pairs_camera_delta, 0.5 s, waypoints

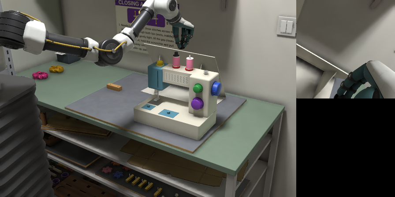R 148 -241 1507, 7 88 46, 71 -37 60, 8, tips 15 33 125, 23 57 126, 6 57 125, -10 42 57, -22 41 52. Base. Camera 1570, -2 -91 -42

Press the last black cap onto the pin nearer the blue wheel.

position x=+33 y=+8 z=-85 rotation rx=-2.9 ry=+2.5 rz=+4.5 grip=-8 thumb thumb_x=+0 thumb_y=+7 thumb_z=-2 index index_x=+0 index_y=-3 index_z=-1 middle middle_x=+0 middle_y=-4 middle_z=-2 ring ring_x=+0 ring_y=-1 ring_z=+0 little little_x=+1 little_y=-1 little_z=+2 | base forward=+0 left=+0 turn_left=+0.0
